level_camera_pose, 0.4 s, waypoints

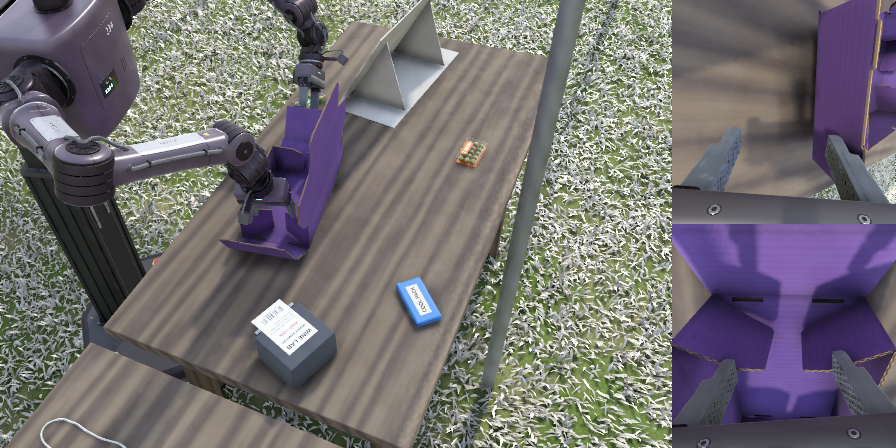R -202 1065 1045, 12 94 31, -98 7 18, 79. L -135 1078 1420, -9 71 -70, -27 -69 -67, 70. Base. Camera 1156, -4 73 68, 100 6 0
R450766511512594531402507518079 L466770605491571430473431433070 B500500500

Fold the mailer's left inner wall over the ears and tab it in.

R449770511510595529402505518079 L466767600490570429473430434079
